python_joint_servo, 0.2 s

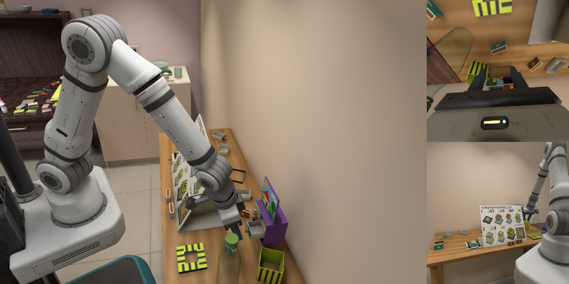R joints 46 22 122 21 21 -43, 424 -340 118, 29 -11 -95, 37 93 0, 55. Torso joints 440. Base. Camera 90 -715 734, 46 70 -55, 84 -54 3
arm.servo_j([0.808, 0.383, 2.123, 0.359, 0.370, -0.752])
arm.gripper.move(0.055)
torso.move(0.440)
base.move(0.000, 0.000, 0.000)

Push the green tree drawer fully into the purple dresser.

arm.servo_j([0.774, 0.374, 2.141, 0.347, 0.356, -0.709])
